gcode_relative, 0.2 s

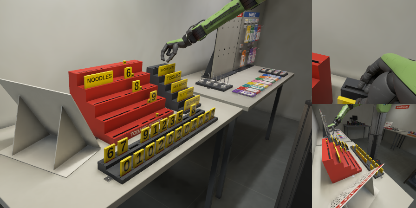R 342 -700 247, 46 9 -88, 42 -90 12, 17, tips 15 31 124, 24 63 126, 6 63 125, -10 40 66. Base. Camera 967 545 526, -40 -84 -36, -91 40 7

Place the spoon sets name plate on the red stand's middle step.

G91 G1 X-13.7 Y-8.7 Z2.0 A1.8 B0.3 C-0.2 S17.6
